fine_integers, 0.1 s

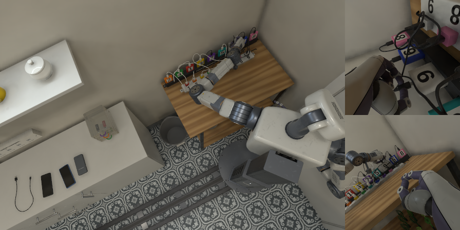R 295 37 857, -3 98 -20, 98 7 17, 0, tips 33 78 94, 29 110 122, 6 40 64, -10 37 59, -22 37 54. L 652 442 941, 58 69 -44, -75 66 4, 3, tips 18 -34 106, 18 -57 108, 6 -45 62, -10 -43 56, -22 -42 51. Base. Camera -323 255 2256, 23 25 -94, 42 -90 -13
29520,3673,85660,-12318,-15115,-11960,0,3287,7790,9433,2895,10956,12186,557,4028,6413,-991,3746,5855,-2228,3713,5440,65197,44197,94123,-8351,18936,5726,267,1839,-3356,10649,1842,-5725,10784,639,-4521,6244,-1027,-4313,5604,-2191,-4184,5068,0,0,0

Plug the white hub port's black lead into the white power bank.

29527,3681,85660,-12319,-15115,-11959,0,3280,7788,9429,2891,10964,12183,565,3967,6443,-993,3750,5848,-2214,3715,5431,65198,44197,93761,-8350,18941,5731,0,1848,-3760,10456,1941,-5213,10478,641,-4443,6295,-1063,-4262,5581,-2121,-4105,5135,18,-14,6
